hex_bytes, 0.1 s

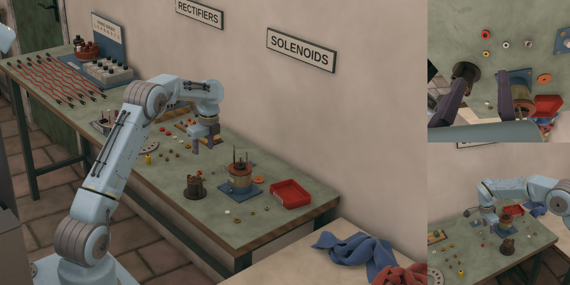R -26 964 1734, 0 100 0, 79 1 61, 48. Camera 1080, 0 48 88, 100 1 0

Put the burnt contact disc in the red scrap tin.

74883C71D800800800572
